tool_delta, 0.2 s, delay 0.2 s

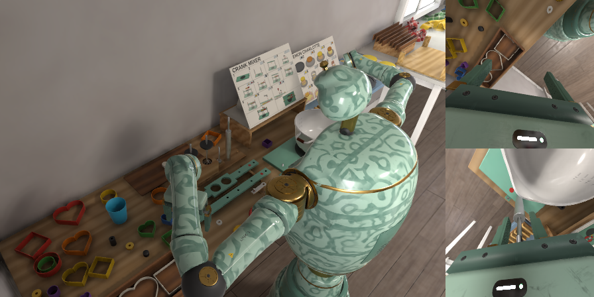R 580 918 1453, -1 100 0, -99 -1 -16, 40. L -101 825 641, 0 100 -1, 95 0 -31, 110. Base. Camera 1943, 0 65 76, 100 0 0

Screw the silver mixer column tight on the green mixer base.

R499500507500501442500 L500500500 B500500500
